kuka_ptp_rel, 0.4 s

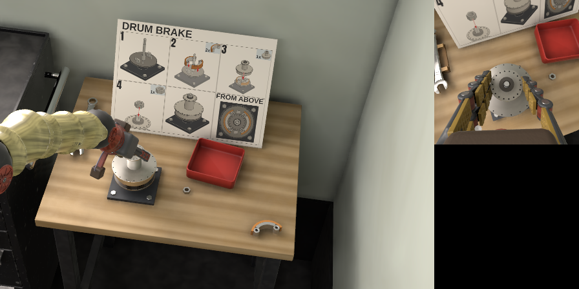R joints -6 -17 44 104 -1 15 1, 594 64 131, 55 6 -84, 11 -99 0, 51. Torso joints 103. Base. Camera -323 -588 1447, 60 28 -75, 49 -87 7

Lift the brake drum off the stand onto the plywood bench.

PTP_REL {A1 -0.05, A2 -2.35, A3 -4.95, A4 -1.44, A5 0.11, A6 8.74, A7 -0.08}
GRIP(41.8)
